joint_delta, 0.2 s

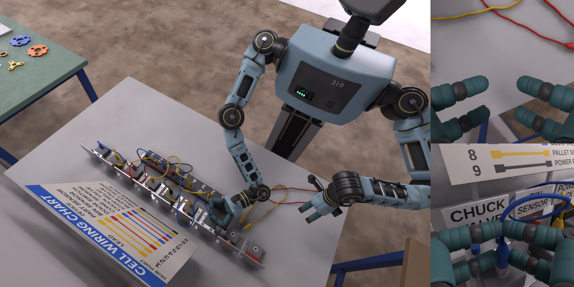R joints 58 4 -111 60 -9 -94 -145, 602 -123 75, 85 -52 -13, -52 -85 0, 0, tips 19 -5 107, 19 6 107, -19 12 108, -19 -12 108. L joints 50 49 -57 120 69 -103 30, 400 179 155, -1 0 -100, -86 51 1, 25, tips 19 21 109, 19 -20 109, -19 -21 109, -19 20 109. Torso joints 767. Base. Camera 806 -30 930, -49 -24 -84, -52 85 6

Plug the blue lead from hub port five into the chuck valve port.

R490492498479501514505500t500508493i500487489m500485487r500515488 L501498500497500499499499t500499500i500500500m500499500r500500500 B500500500
